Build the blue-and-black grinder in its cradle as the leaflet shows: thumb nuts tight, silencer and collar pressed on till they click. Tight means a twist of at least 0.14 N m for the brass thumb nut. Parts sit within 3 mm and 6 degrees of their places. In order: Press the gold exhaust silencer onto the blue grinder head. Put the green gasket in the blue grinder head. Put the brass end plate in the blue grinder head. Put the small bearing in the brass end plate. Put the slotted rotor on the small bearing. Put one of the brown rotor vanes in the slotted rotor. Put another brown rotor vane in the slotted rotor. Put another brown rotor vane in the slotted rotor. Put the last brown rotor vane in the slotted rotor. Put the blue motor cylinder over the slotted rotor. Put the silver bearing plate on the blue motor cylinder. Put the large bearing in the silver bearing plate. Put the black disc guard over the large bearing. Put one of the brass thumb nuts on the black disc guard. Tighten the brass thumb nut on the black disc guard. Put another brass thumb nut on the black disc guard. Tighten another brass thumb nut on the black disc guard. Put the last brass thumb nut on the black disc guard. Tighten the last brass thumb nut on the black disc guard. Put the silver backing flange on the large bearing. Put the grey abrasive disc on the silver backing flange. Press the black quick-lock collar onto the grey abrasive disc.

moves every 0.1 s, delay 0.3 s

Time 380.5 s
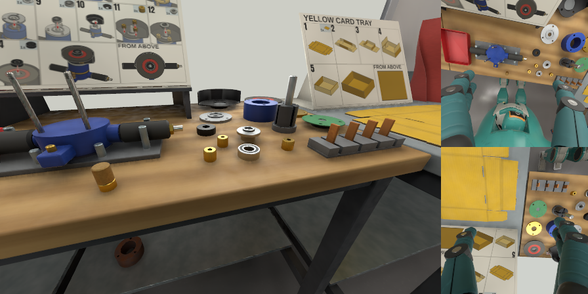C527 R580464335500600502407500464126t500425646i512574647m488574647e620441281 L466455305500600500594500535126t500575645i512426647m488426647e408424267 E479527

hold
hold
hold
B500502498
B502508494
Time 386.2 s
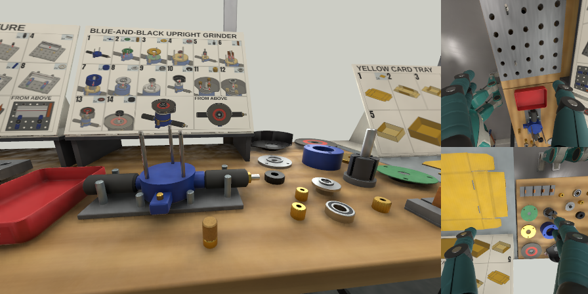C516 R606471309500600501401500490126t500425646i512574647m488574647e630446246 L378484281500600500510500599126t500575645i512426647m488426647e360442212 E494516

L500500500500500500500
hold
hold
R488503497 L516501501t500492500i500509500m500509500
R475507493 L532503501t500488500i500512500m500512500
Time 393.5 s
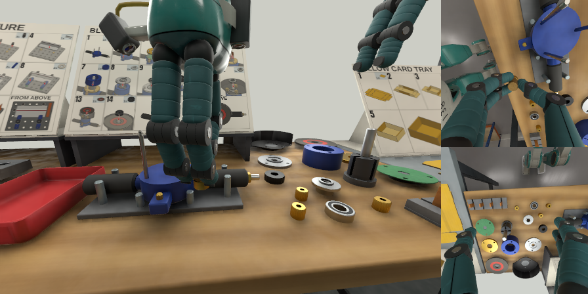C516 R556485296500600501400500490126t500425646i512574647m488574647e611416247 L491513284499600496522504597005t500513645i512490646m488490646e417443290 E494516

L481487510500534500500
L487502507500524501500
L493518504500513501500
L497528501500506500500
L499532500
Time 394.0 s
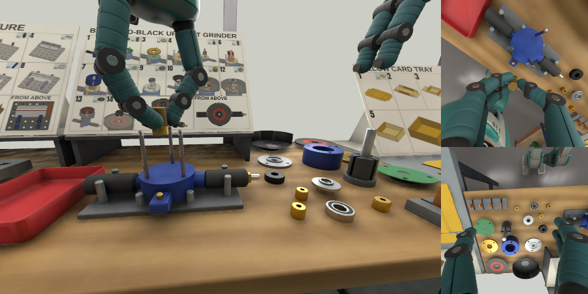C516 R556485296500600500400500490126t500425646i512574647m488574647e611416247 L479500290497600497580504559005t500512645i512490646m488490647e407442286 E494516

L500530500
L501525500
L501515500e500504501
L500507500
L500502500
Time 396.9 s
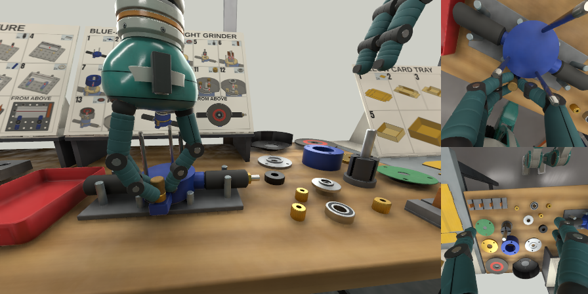C516 R556486296500600500400500490126t500425646i512574647m488574647e611416247 L477521291495600497587506549005t500512645i512491646m488490647e407454289 E494516

Lt500503500i500496500m500496500
Lt500504500i500495500m500495500
Lt500505500i500493500m500493500
Lt500503500i500495500m500495500
Li500497500m500498500
hold
R501500500
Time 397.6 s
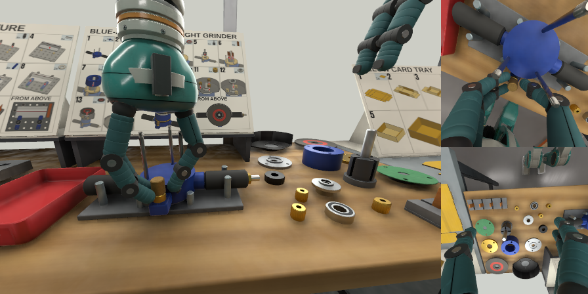C516 R556486296500600500400500490126t500425646i512574647m488574647e611416247 L477522291495600497587506549017t500518645i512484646m488483647e407455289 E494516

R502499501
R505498502500501500500
R508498504501502501500e504503495
R510497505502503501500e505503493
R512496505502503500500e506503493
R515496505502503500500e507504492
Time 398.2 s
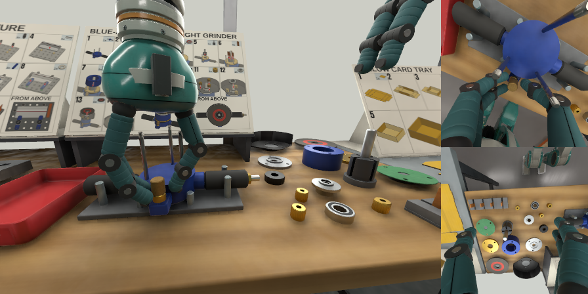C516 R557485297500600500400500491126t500425646i512574647m488574647e612417247 L477522291495600497587506549019t500519645i512482646m488482647e407455289 E494516

R517497506502503500500e509505491
R518496506503504501500e509507491
R518497506503504501500e510508491
R519498506502504501500e510509492
R520499506501504501500e510510493
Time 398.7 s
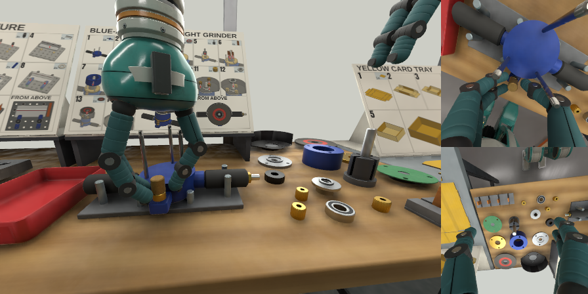C516 R563483299499600504400499496126t500425646i512574647m488574647e616419243 L477521291495600497587506549019t500519645i512482646m488482647e407454289 E494516

R520500507501503502500e511512494
R519502506501502502500e511513495
R518503506501502501500e510514496
R516505506501502502500e510516498
R514506506500501502500e509516501
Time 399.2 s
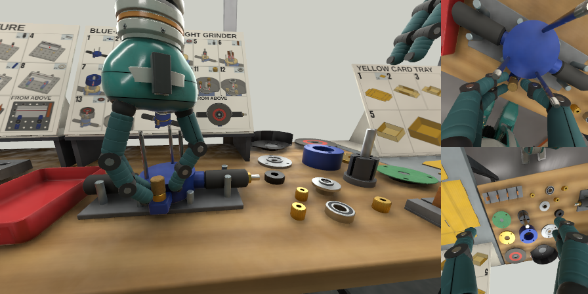C516 R575482303496600508400496504126t500425646i512574647m488574647e622425238 L477522291495600497587506549019t500519645i512482646m488482647e407454289 E494516

R511507506e508516504
R509508506499500501500e507516506
R507508506499499501500e506515507
R505509507499498501500e505514509
R503509507498497500500e503512511
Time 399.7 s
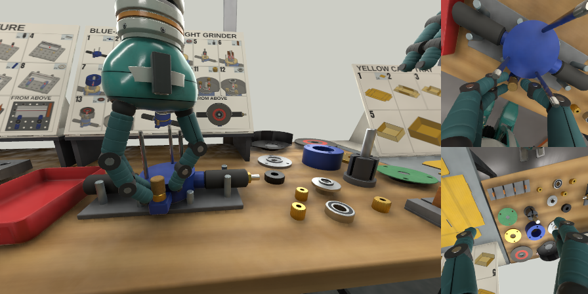C516 R583485306493599509401492506126t500425646i512574647m488574647e627433238 L477521291495600497587506549019t500519645i512482646m488482647e407454289 E494516

R502508507498497499500e502510512
R501508507498497499500e501509512
R499506507499496499500
R499507506498496498500
R498505506499497497500
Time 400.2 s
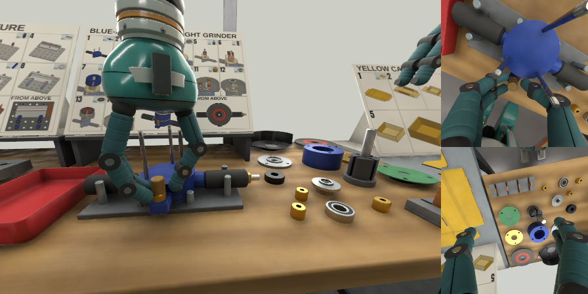C516 R586489309491599506400491503126t500425646i512574647m488574647e629441243 L477522291495600497587506549019t500519645i512482646m488482647e407454289 E494516

R498504506499497497500e497502510
R499503505499496497500e497500509
R498501505499496498500e497499508
R498502504499497498500e497500508
R499501504500498497500e497498506
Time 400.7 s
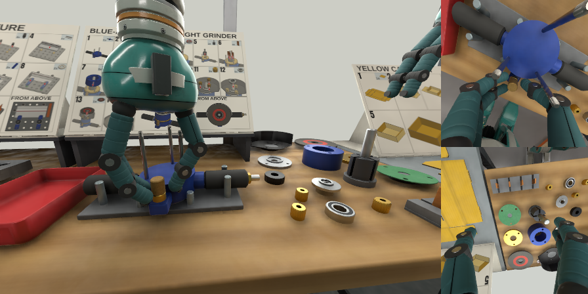C516 R586493313494600502400495497126t500425646i512574647m488574647e629444249 L477522291495600497587506549019t500519645i512482646m488482647e407455289 E494516

R500501503500498497500
hold
R500500501499499499500
hold
hold
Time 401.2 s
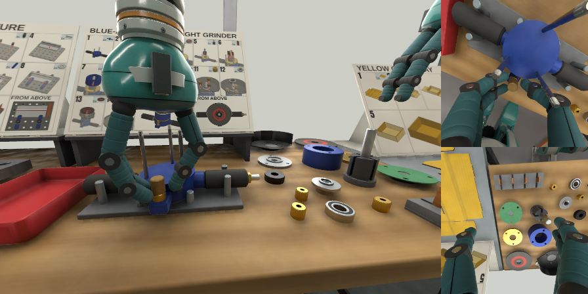C516 R585494315499600501400499491126t500425646i512574647m488574647e627443254 L477521291495600497587506549019t500519645i512482646m488482647e407454289 E494516

hold
R503510490t500507500i500494500m500494500 L500488500
R506520480t500512500i500488500m500488500 L500475500
R507528474t500511500 L500462500
R507532474t500509499i500489499m500490499 L499455499500499500500
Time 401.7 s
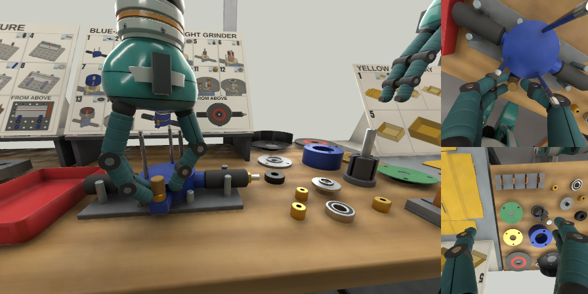C516 R585494315500600500400500490126t500425646i512574647m488574647e627443254 L477521291495600497587506549019t500519645i512482646m488482647e407454289 E494516

R505531481t500507500i500489500m500489500 L491456499500497500500
R502527490t500506500i500489500m500489500 L480463498500495500500e483477484
R500516497t500506500i500488500m500488500 L465477497500491500500
R500505499t500506500i500489500m500489500 L454488496500487500500
Rt500507500i500495500m500490500 L449493495500486499500
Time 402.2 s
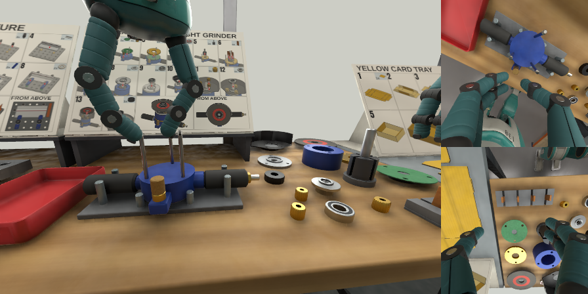C516 R588507305500600500400500490104t500438646i512559647m488560647e630443243 L477504291495600497586506550019t500519645i512482646m488482647e404444286 E494516

Rt500508500i500495500m500495500 L448494494500486499500
Rt500509500i500496500m500497500 L448494495500485500500
Rt500502500i500499500 L448494495500485500500
Rt500504500i500494500m500493500 L449494495501486500500e469497451
Rt500500499i500499500m500499500 L449494495501486500500
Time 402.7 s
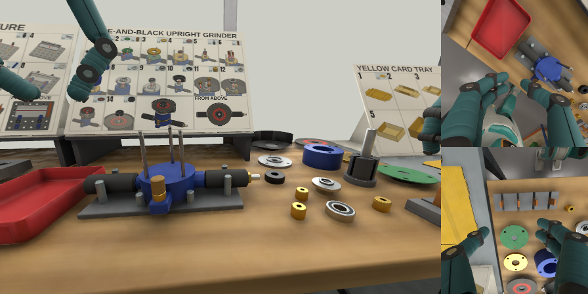C516 R589512303500600500400500490078t500449646i512545647m488543647e630443243 L452493289497600497572504569019t500519645i512482646m488482647e382441269 E494516

Rt500504500i500499500 L449494495501486500500
Rt500503500i500498500m500499500 L448494495500486500500
Rt500503500i500501500m500501500 L448494495500486501500
Rm500501500 L448494494501486501500
Ri500501500 L449494494501486500500
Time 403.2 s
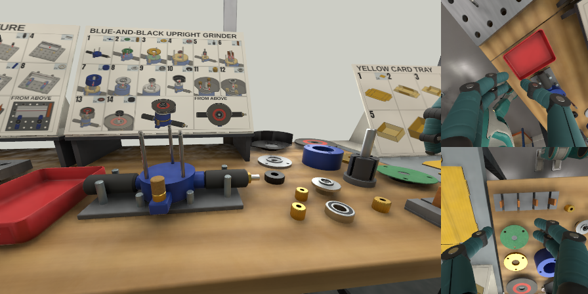C516 R589513303500600500400500490069t500454645i512541647m488540647e630443243 L424490286499600498551502586019t500519645i512482646m488482647e365441242 E494516

L449494495501485500500
L448494495501485501500
L450494495501487501500
L460498496500489500500
L471502497500492501500
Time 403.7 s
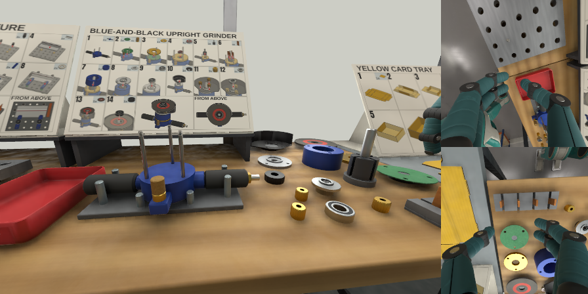C516 R589513303500600500400500490067t500457645i512541647m488541647e630443243 L398487283500600499529501596019t500519645i512482646m488482647e360442219 E494516

L484502498500496501500
hold
hold
hold
hold
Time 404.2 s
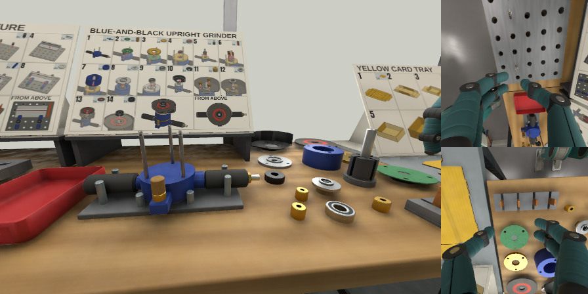C516 R589512303500600500400500490067t500457645i512541647m488541647e630443243 L376486281500600500508500600019t500519645i512482646m488482647e361441210 E494516

R499503509
R498506519
R497509527 L500501501
R496510530
R497510524
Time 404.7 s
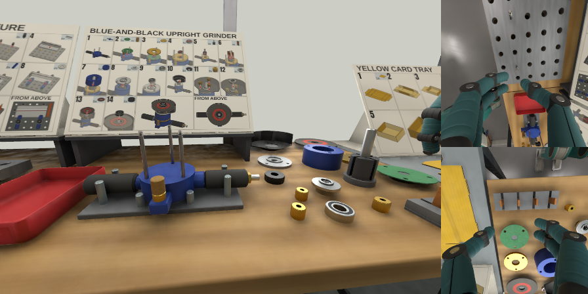C516 R589513304500600500400500490067t500457645i512541647m488541647e630444244 L376486281500600500508500600019t500519645i512482646m488482647e361441210 E494516

R498509515
R499506507
R500503503
hold
hold
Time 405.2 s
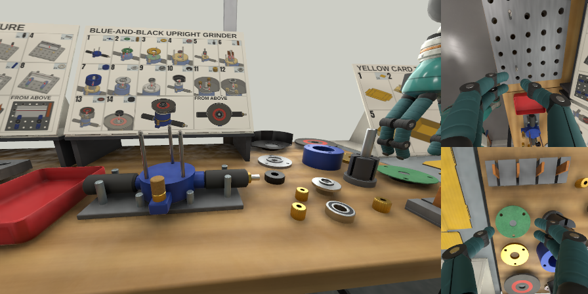C516 R587518317500600499400500490067t500457645i512541647m488541647e627447256 L376486281500600500508500600019t500519645i512482646m488482647e361441210 E494516

R500500500
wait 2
R501511501500501500500
R502522501500502500500e499501503
R502522501
R501515501
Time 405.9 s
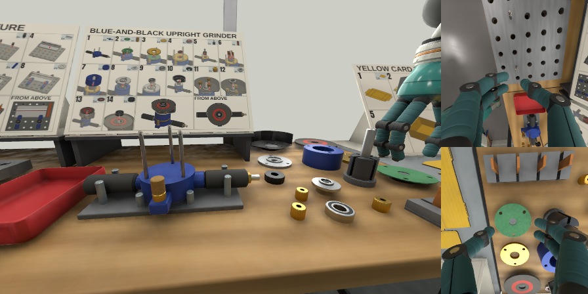C516 R587519318500600500400500490067t500457645i512541647m488541647e627447257 L376486281500600500508500600019t500519645i512482646m488482647e361441210 E494516

R500509500
hold
hold
hold
R500503499
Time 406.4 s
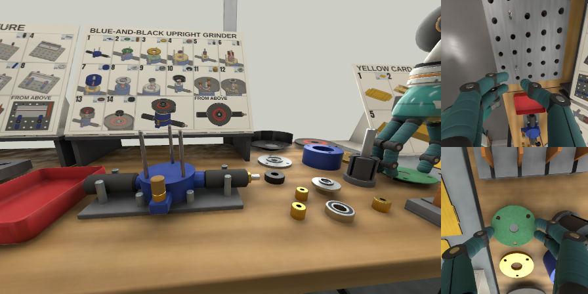C516 R588527319500600500400500492067t500457645i512541647m488541647e626448259 L376486281500600500508500600019t500519645i512482646m488482647e361441210 E494516

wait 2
Rt500505500
R501502500
hold
Rt500505500
Rt500505500
hold
Rt500505500
Rt500502500i500498500m500498500
Rt500506500i500495500m500495500
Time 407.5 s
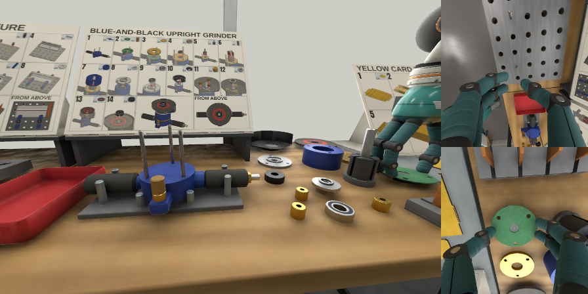C516 R588527319501600500400501492065t500460645i512542647m488542647e627448259 L376486281500600500508500600019t500519645i512482646m488482647e361441210 E494516

hold
hold
R500502499t500507499i500494499m500494499
hold
Rt500508499i500493500m500493500
Rt500509499i500494500m500494500
hold
Rt500511498i500493499m500493499
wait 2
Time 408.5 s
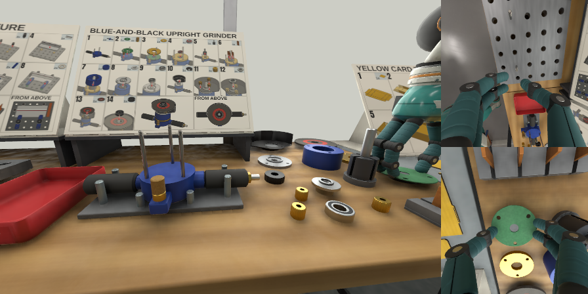C516 R588527319500600500400500492059t500463645i512539646m488539646e627448259 L376486281500600500508500600019t500519645i512482646m488482647e361441210 E494516

R500496500
R500490500
R500483500
R500482500
R500488500
L500500500
hold
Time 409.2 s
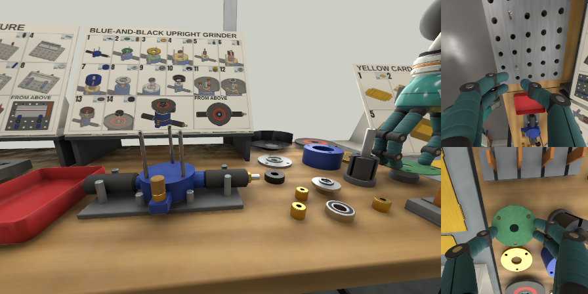C516 R588522319500600500400500492059t500463645i512539646m488539646e627447258 L376486281500600500508500600019t500519645i512482646m488482647e361441210 E494516

hold
R499486500
R498470499
R494460496
R487457491
R475465485
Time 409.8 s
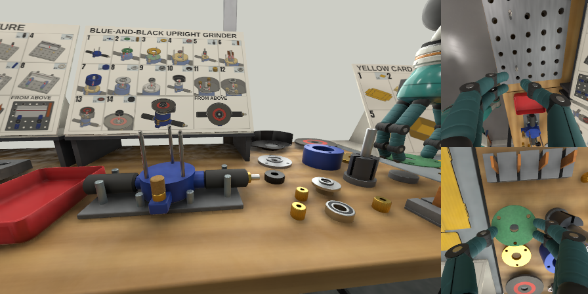C516 R588518319500600500400500492059t500463645i512539646m488539646e627447257 L376486281500600500508500600019t500519645i512482646m488482647e361441210 E494516

R465476480
R457487480
R453494483e488493521
R451497487e483493528
R450497490
